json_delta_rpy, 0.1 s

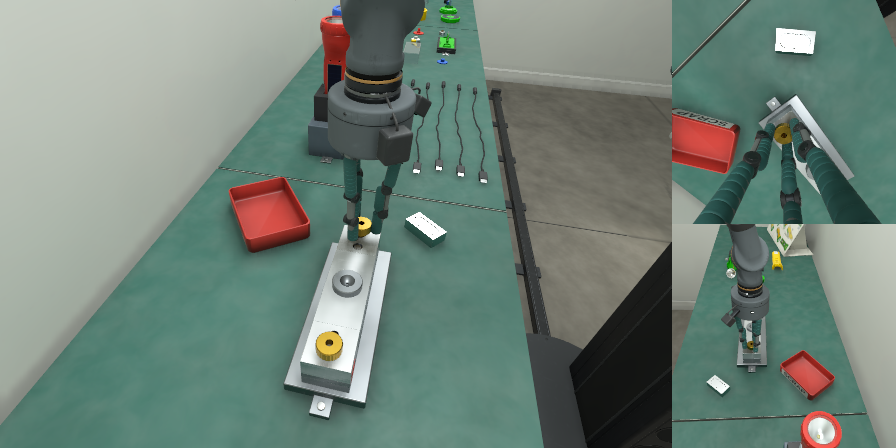R 529 136 88, 0 0 -100, -99 -11 0, 28. Camera 472 563 462, 16 -73 -66, -97 -24 2

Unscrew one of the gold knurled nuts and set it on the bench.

{"arm": {"rotation": {"roll": -0.1, "pitch": 0.0, "yaw": 11.9}, "grip": 0.16}}
